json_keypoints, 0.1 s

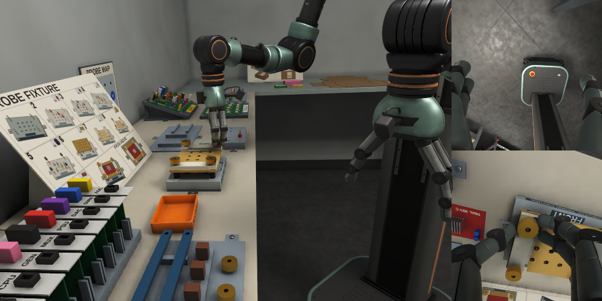R 470 -305 83, 0 0 -100, 42 91 0, 26, tips 0 -22 145, 12 21 146, -12 21 146. L 484 183 114, 0 0 -100, 0 -100 0, 126, tips 0 75 145, 12 -74 147, -12 -74 147. Base. Camera 941 367 348, -56 -75 -35, -79 61 -5
{"right": {"points": [469.7, -305.8, 202.7, 460.1, -326.3, 82.6, 479.3, -284.5, 82.7], "thumb": [0.0, -22.1, 145.0], "index": [11.5, 20.8, 146.3], "middle": [-11.5, 21.1, 146.3]}, "left": {"points": [484.2, 182.9, 234.1, 483.9, 109.8, 114.1, 484.0, 255.9, 114.1], "thumb": [0.0, 75.2, 145.4], "index": [11.5, -74.1, 146.5], "middle": [-11.5, -74.1, 146.5]}, "base": [0.0, 0.0, 0.000]}

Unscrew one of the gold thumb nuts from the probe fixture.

{"right": {"points": [468.7, -305.3, 202.6, 450.1, -318.6, 82.5, 487.5, -291.2, 82.7], "thumb": [0.0, -21.9, 145.0], "index": [11.5, 20.8, 146.2], "middle": [-11.5, 20.7, 146.2]}, "left": {"points": [484.1, 182.8, 234.1, 483.9, 109.7, 114.2, 484.0, 255.8, 114.1]}, "base": [0.0, -0.1, 0.000]}
